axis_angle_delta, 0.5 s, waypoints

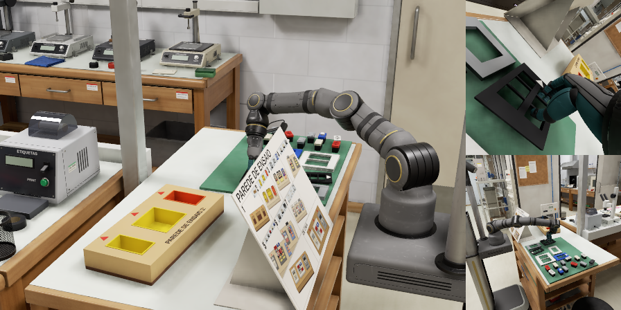R 506 -195 40, 0 0 -100, -6 100 0, 23, tips 13 21 104, 18 56 106, 3 57 105. Base. Camera 29 1428 793, 30 -88 -38, -95 -32 0

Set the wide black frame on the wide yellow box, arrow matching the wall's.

position: 5.2 13.0 4.6; rotation: 0.04 -0.03 -1.00 33.9; gripper: 0.8; thumb: 0.1 1.1 -0.3; index: -0.1 -0.7 -0.2; middle: 0.0 -0.4 -0.1
